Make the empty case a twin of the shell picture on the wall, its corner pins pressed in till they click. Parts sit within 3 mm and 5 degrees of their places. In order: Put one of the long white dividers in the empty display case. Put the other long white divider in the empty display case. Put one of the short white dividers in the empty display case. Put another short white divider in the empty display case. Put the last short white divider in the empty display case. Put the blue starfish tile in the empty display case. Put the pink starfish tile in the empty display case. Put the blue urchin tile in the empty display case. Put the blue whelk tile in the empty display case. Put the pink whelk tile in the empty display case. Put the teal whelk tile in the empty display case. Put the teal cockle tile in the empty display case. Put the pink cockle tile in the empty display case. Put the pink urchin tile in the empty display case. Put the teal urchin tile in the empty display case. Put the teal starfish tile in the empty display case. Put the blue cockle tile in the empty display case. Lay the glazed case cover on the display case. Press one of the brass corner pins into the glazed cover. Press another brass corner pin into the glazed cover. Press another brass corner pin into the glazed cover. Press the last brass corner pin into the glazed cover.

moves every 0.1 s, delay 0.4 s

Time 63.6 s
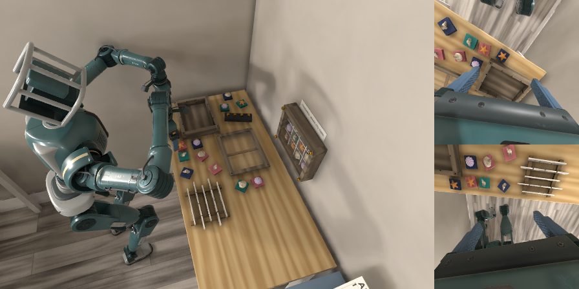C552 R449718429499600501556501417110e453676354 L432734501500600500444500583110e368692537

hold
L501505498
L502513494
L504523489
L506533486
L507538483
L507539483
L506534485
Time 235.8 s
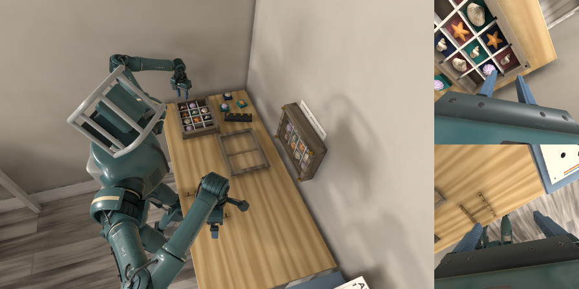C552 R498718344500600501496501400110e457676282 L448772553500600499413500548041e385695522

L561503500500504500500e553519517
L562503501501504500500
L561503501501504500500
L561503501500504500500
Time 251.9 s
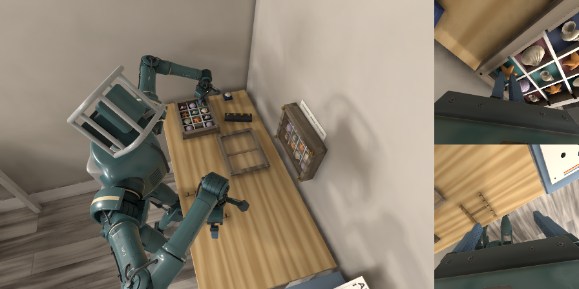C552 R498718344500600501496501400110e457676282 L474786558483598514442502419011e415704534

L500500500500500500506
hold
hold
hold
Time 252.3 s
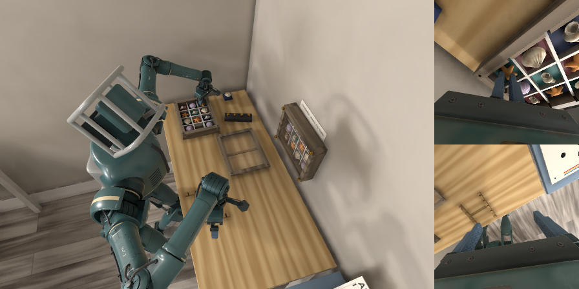C552 R498718344500600501496501400110e457676282 L474786558483598514442502419011e415704534

hold
L500489500
L502479502500502500529
L513475507499512499500
L525479512497524499500
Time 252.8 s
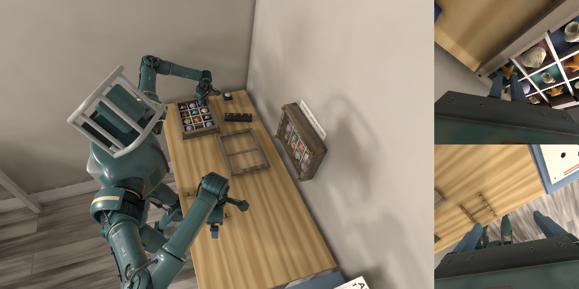C552 R498718344500600501496501400110e457676282 L474786558483598514442502419017e415704534

L534488516497532499500
L537495518498534498500
L537498518499535498500
L537498518500536499500
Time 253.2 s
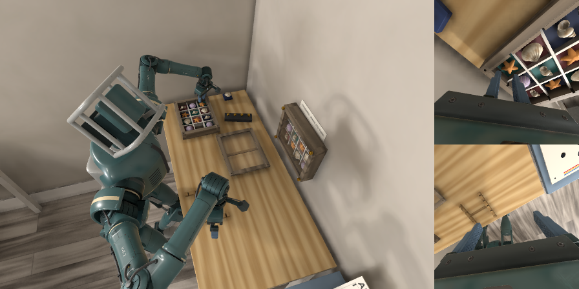C552 R498718344500600501496501400110e457676282 L478777560487598515429501430038e416704534

L538498518501536499500
L538498518502536499500
L536498518503535499500
L534499517503533499500
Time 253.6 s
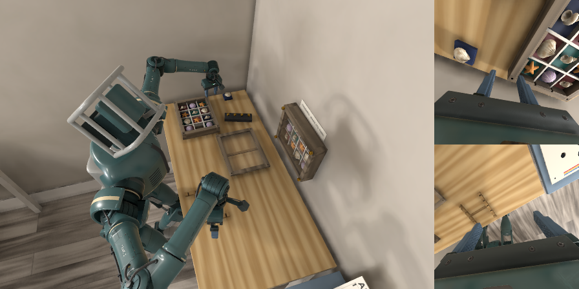C552 R498718344500600501496501400110e457676282 L492775567495599516406501466046e426707534

L527502514503526499500
L519506510503517499500
L509505505502509499500
hold
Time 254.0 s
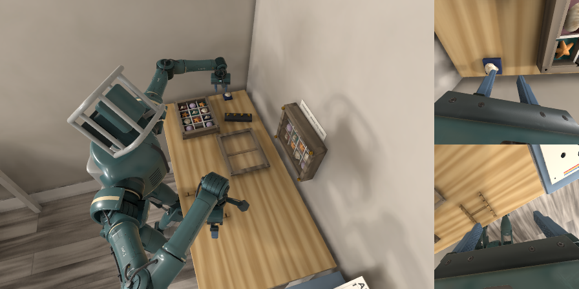C552 R498718344500600501496501400110e457676282 L508775575506598518402503521046e438710533

hold
hold
hold
hold
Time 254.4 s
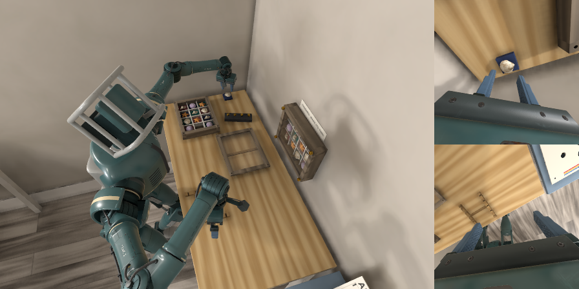C552 R498718344500600501496501400110e457676282 L513777578510598519407503537046e442712532

hold
L501509502
L502519504e510502498
L503525505
L504524505
L502521504
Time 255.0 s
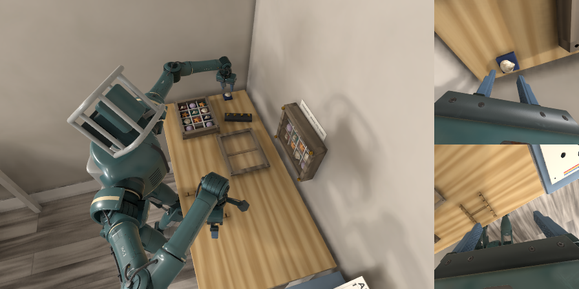C552 R498718344500600501496501400110e457676282 L513777578511598519407503537046e442712532

L501514503
L500506501
L500502500
hold
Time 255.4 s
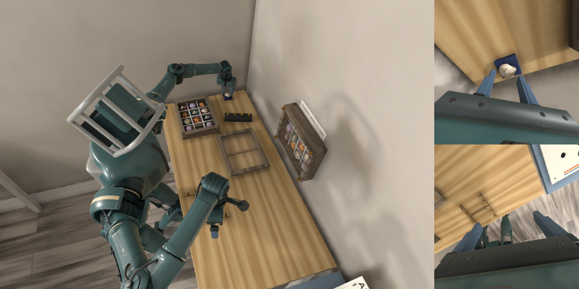C552 R498718344500600501496501400110e457676282 L515786580511598519407503537046e448715531

L500500500500500500479
hold
hold
hold
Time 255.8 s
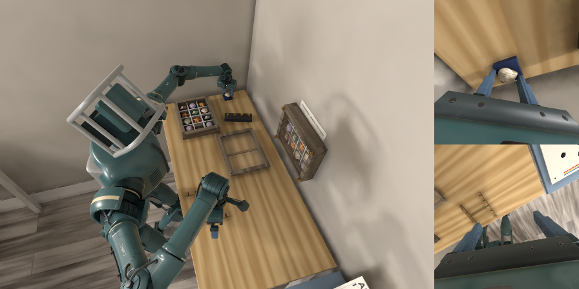C552 R498718344500600501496501400110e457676282 L515789580511598519407503537046e448716530

hold
hold
L500488500
L499474499
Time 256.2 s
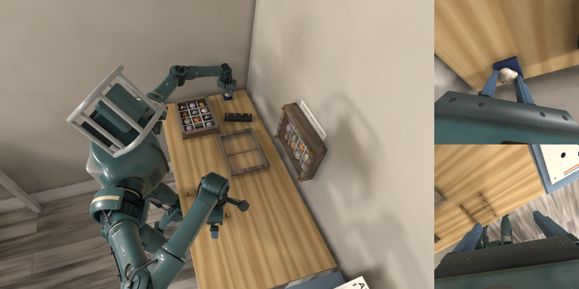C552 R498718344500600501496501400110e457676282 L515789580511598519407503537035e448716530

L497460494
L492456486500499501500
L483467471
L475483458499499502500
L470495451
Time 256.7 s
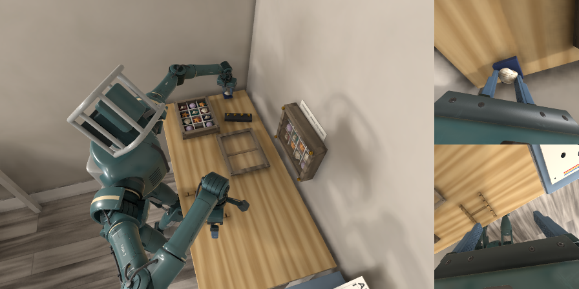C552 R498718344500600501496501400110e457676282 L514780579511598519407503537035e445712532

L469500449498499502500e463493503
L469502448498499503500e467495501
L469502449498499503500e471496499
L469501449499499502500e474495498
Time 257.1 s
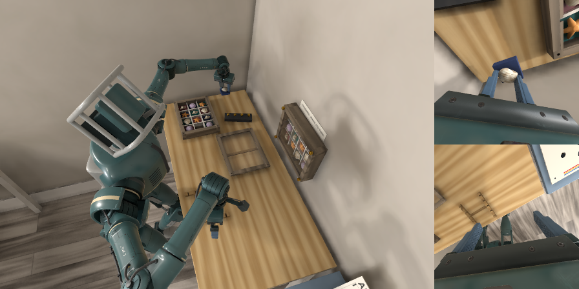C552 R498718344500600501496501400110e457676282 L507770567509598520407501536035e429707534

L468502449499499503500
L469501448498499503500
L469502449498499503500
L469502449499499502500
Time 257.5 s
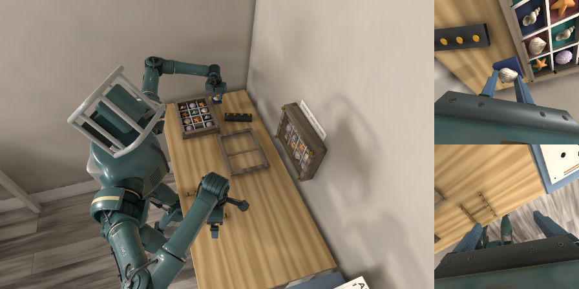C552 R498718344500600501496501400110e457676282 L493770544506598519406499535035e416705534

L471503452499499502500e490499498
L478508464499499502500
L487513478
L493511489
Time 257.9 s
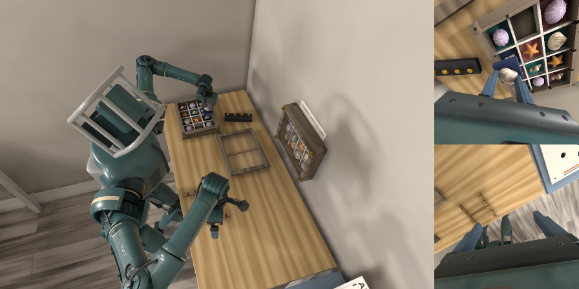C552 R498718344500600501496501400110e457676282 L482771525503598519406496534035e408702533

hold
hold
hold
hold
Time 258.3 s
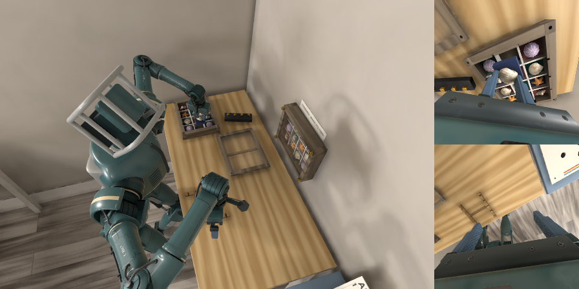C552 R498718344500600501496501400110e457676282 L474774512501598518406495533035e407702532

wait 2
L501503500
L501506500
L500508500
L500509500
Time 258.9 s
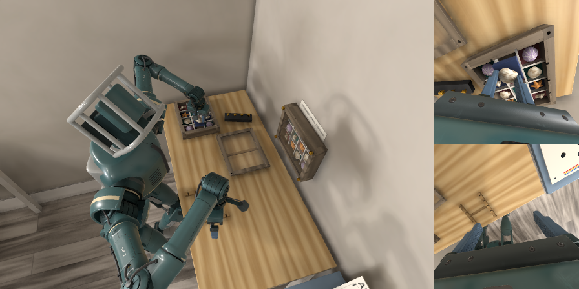C552 R498718344500600501496501400110e457676282 L474774512501598518406495533035e407702532

L500509499
L501509498
L501507499499500500500
L500506499
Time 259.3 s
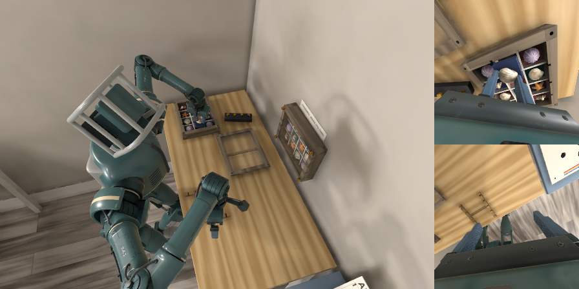C552 R498718344500600501496501400110e457676282 L474778512501598518406495533035e409702533

L500504500
L501504500
L501504500501500498500
L500504500501500496500
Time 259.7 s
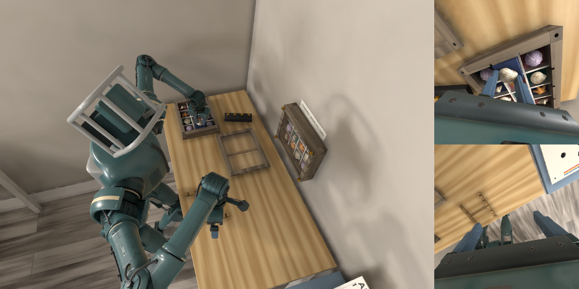C552 R498718344500600501496501400110e457676282 L475781512501598518406495533035e410703533

L499504500502500494500
L498505500502500493500
L498506500
L499506500
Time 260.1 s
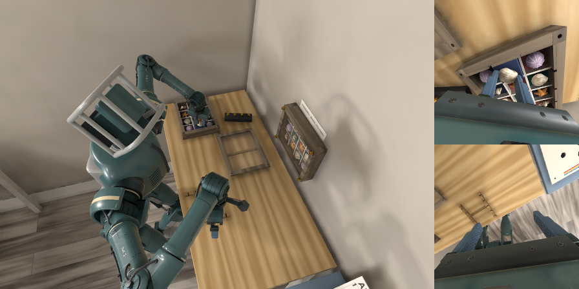C552 R498718344500600501496501400110e457676282 L475782512504598519405498532035e410702533

hold
L500503500
L500501500
hold
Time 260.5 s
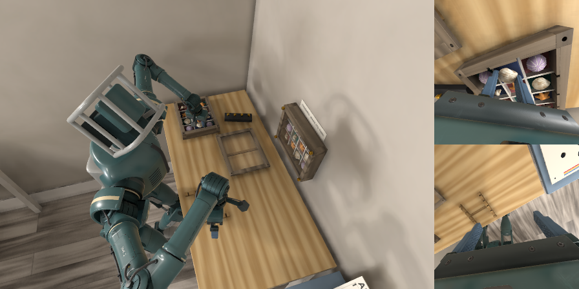C552 R498718344500600501496501400110e457676282 L474785512509597521405502533035e408701532

hold
L500500500500500500510
L500500501500500500506
hold
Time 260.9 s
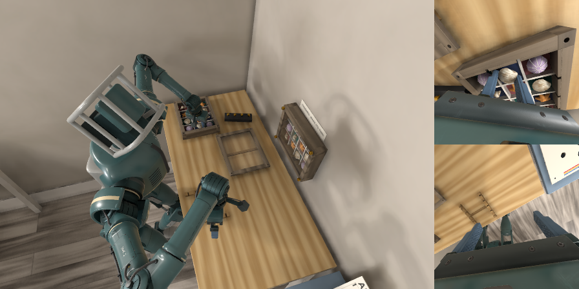C552 R498718344500600501496501400110e457676282 L474785512509597520405502532035e408701533

hold
hold
hold
hold
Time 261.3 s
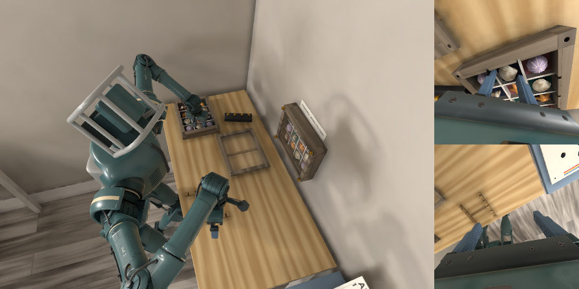C552 R498718344500600501496501400110e457676282 L474785512509597520405502533041e408701532

hold
R502506510500504499460 L501488500
R504513521500508499460 L505477499500499500491
R506521534501512498460 L522477497498495501500
R508526542501515498460 L540485495495490503500
R509529547502517497460e528490530 L553494492493487504500
R509530549502518497460e529490535 L556499491493487505500
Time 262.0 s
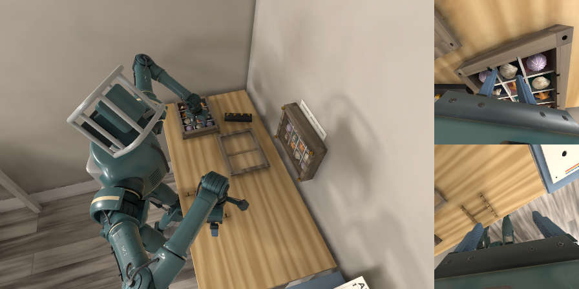C552 R499720348501600501491501400097e459675284 L475781512509597520405502532040e407701532

R508529549502518497463e529493538 L556501491494487505500
R509529549503518497500e530497541 L556501492495486505500
R509529548503518497500e528500542 L556501492495486505500
R509529548503518497500e526501545 L556501491495486505500
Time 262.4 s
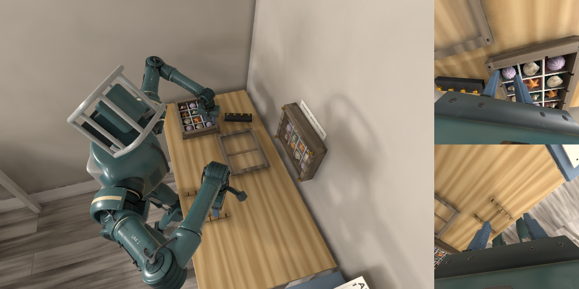C552 R502732366504600502468503405061e471671296 L494777509501599513401499516032e427707534

R509530549503518497500e523503547 L556501491496486506500
R509529549504518497500e521506548 L556501492496486506500e557506471
R509529547504518498500e518509547 L554501493497487506500
R509527545503517498500 L551501494498488505500
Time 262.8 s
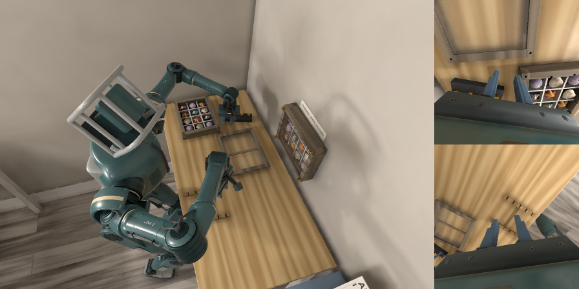C552 R505744386508600503445507417033e483671314 L517777506492600504400492496032e452713529

R509527546503517497500 L539505494498490504500
R509528547504518497500 L525509496499493503500
R509529548504518497500 L512508500500496501500
R509530549505518498500 L505504501
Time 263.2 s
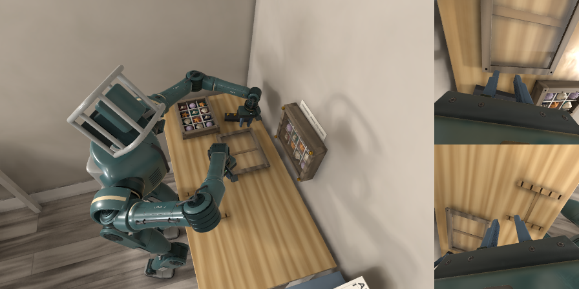C552 R508756406512599504426512433033e490674334 L540777502482598495404482479032e475715515

R509530548505517498500
R509529546504517498500
R508526534503513498500e499532533
R507523521502508498500e501531517
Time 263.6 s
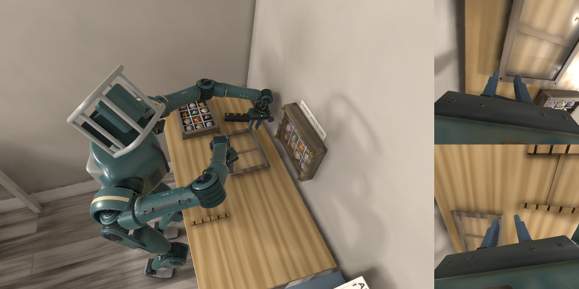C552 R512770428516598506411517458033e493682355 L547780501480598493406479472032e483717507

R505515509e502522504
Re500507501
R501501500
hold
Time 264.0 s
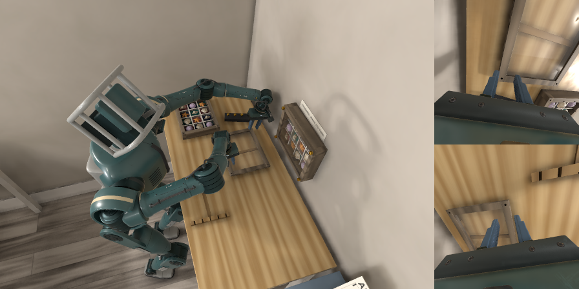C552 R514779440519598506406520472033e492695368 L547780502480598493406479472032e483717507

hold
hold
hold
R501507500e502510497 L500508500
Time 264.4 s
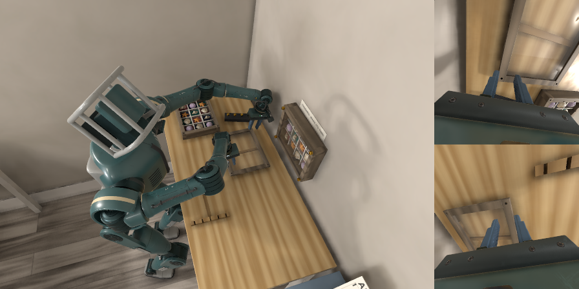C552 R515781441520598506406521473033e493697369 L547780501480598493406479472032e483718507

R502515500501500500500e504521496 L500516500
R502521500e503523498 L500521500
R501521500e501519499 L501520500
R500516500e501517500 L500516500
R500511500e501514499 L500511500e501503497
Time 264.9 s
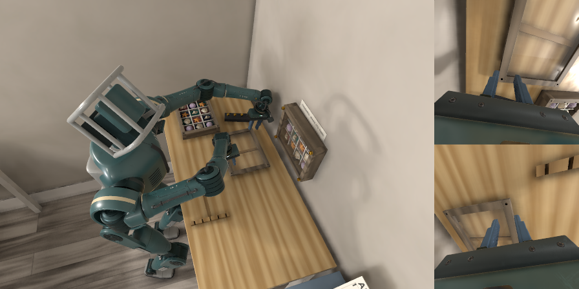C552 R515784441520598507406521473033e493701368 L546783502480598493406479472032e483719506

Re501506499 L500505500500500500500
hold
R500500500
R500500500500500500467 L500501500500500500468
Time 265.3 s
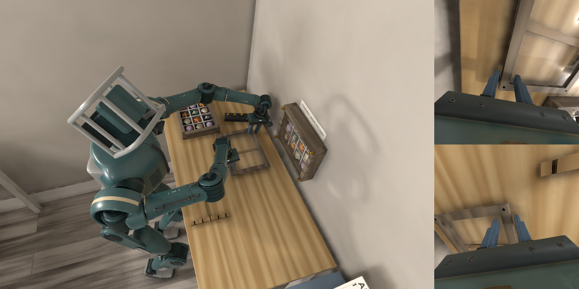C552 R515791441520598507406521473033e494708368 L547790502480598493406479472032e484721505

hold
hold
hold
hold
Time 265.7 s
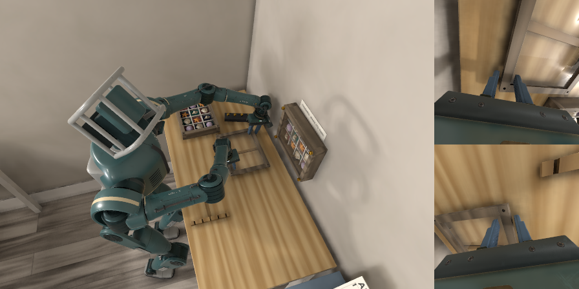C552 R515791441520598507406521473029e494709368 L547790502480598493406478472030e484722505

hold
R501487500 L499489499
R500474499 L498475498
R495463497 L495463496
R487463495500502499500 L490463492500501501500
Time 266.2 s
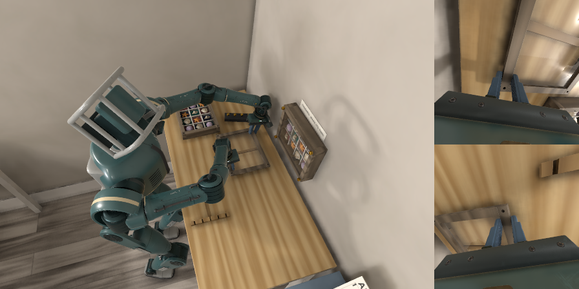C552 R515791441520598507406521473021e494709368 L547790502480598493406479472021e484722505

R474472492500503499500 L481474487500503501500
R463486488500505499500 L472487481499504501500
R458495484500506499500 L468496476499505501500
R459497481500507500500 L472498470499507501500
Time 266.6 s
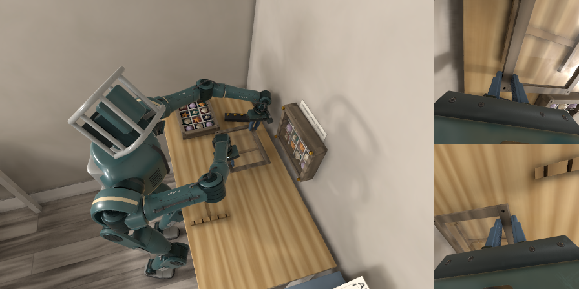C552 R513779439519598506406520474021e494701365 L545778500480598494406479473021e481717509

R465499476500510500500 L484499461499510502500
R472499473500513500500 L495500452499513502500
R479500470500515500500 L504500446499514501500
R483499470500515500500 L508499443499515501500
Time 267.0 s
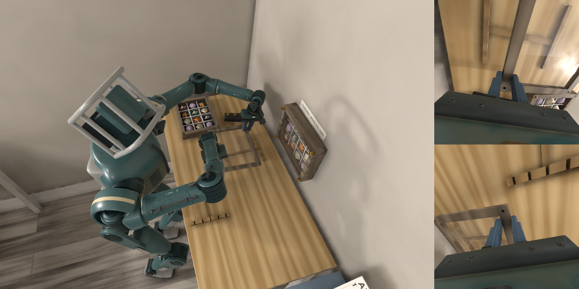C552 R495775432520598504404520483021e494694360 L533774489480598496404480482021e473716517

R486499471500516499500 L510498442500516501500
R487499472500516499500 L510499441500516501500
R488499472500516499500e499491487 L508499441499515501500
R489499473500516499500 L507500441499515501500
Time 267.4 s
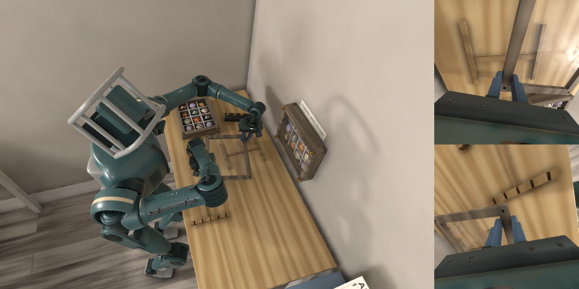C552 R485775419519598500402519504021e495691354 L535774467480598501402480503021e481717509

R491499477500514499500 L506499447500514501500
R494500481500512499500 L505499455500511501500
R498500489 L502499473500506501500
L500500490499502501500
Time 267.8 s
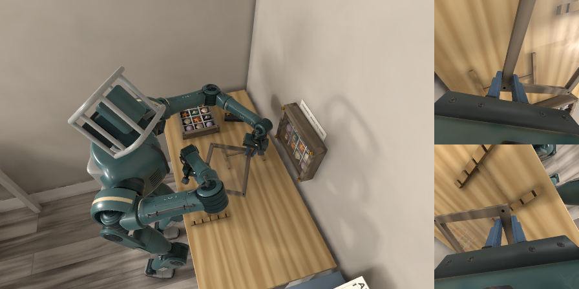C552 R480775408519598495405519526021e495688348 L539774444480598505405479525021e492718493

R502499501 L499500499
R502499501500500499500
hold
B500501507
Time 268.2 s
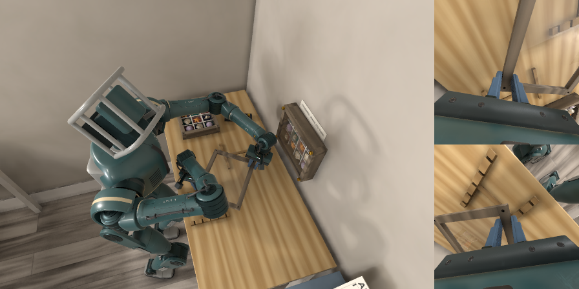C552 R478775404518598494408519533021e495687345 L540774435481598507408480532021e497718483

B500504519
B499509533
B499513545
B499515556
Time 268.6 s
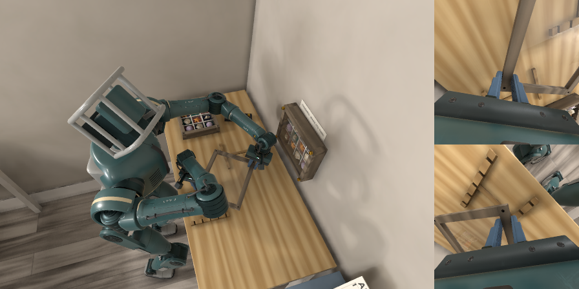C552 R478775404518598494407519533021e495687346 L540774435481598507407479532021e496718484

B498517565
B498519572
B498520577
B498520580
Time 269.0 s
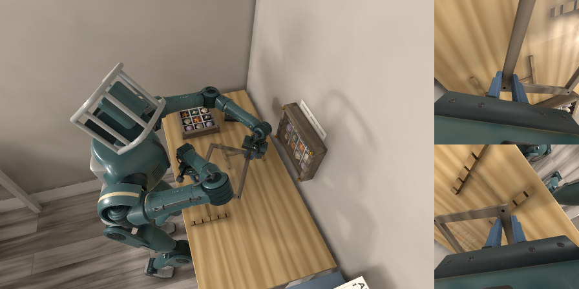C552 R476775419519598496404519519021e501687361 L533774459480598504404479518021e485718498

L500499499 B497520578
B497520575
B498518569
B499516561
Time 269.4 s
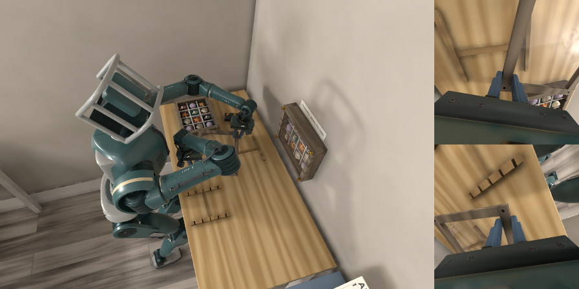C552 R470775442519598500402519497021e506687390 L516774494480598499402480496021e461718521

B499513551
B499510540
B499507526
B500503512
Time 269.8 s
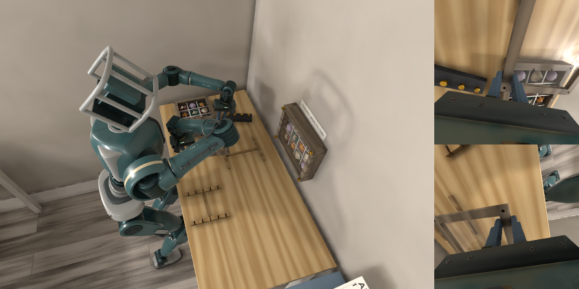C552 R461775458519598504404519480021e505687417 L497774517480598495404480480021e435718536

hold
hold
hold
hold
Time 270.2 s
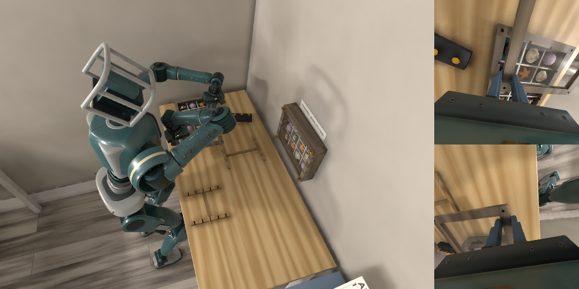C552 R455775466518598505406519472021e503687428 L487774527481598494406480472021e423718541

R502499514 L500500511
R503499527 L501500523
R504499537 L502500534
R504499541501501499500 L502500538
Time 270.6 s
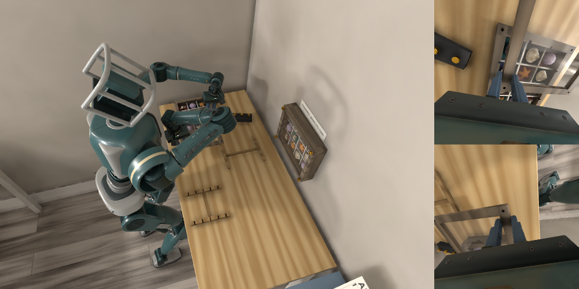C552 R455775465518598505406519472021e504687428 L487774527481598494406480472021e424718541

R503499543 L501499540
R502499544 L499499540
R497499543 L494500539
R493499541502501498500 L490500538
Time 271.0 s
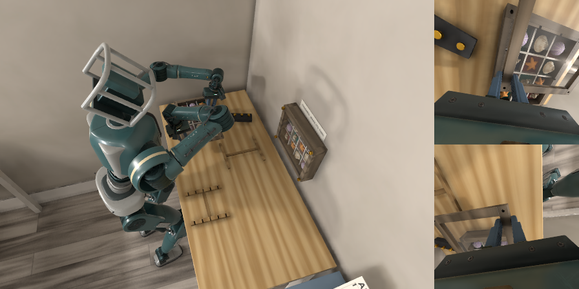C552 R456775478518598505406518472021e500690433 L488774539480598493406479472021e423717541

R490499537 L487500533
R491499530 L487500526
R495498518 L491500514
R499498509 L495499505
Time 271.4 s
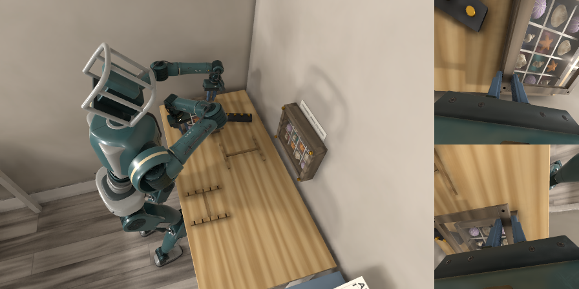C552 R454775496518598504406519472021e493694441 L485774557481598493406480472021e424716541

hold
hold
hold
hold
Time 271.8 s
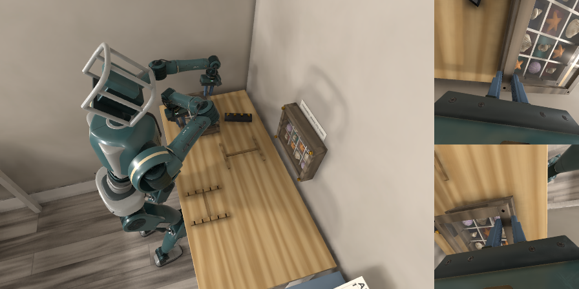C552 R451775501518598505406519472021e488696445 L482774562481598493406480472021e422716542

hold
R502502502 L499504499
R501506502501501499500 L499508498500500500500
R501510502 L498511498
R501511502 L498511499
R502510502 L499511499
R502508502 L499509499
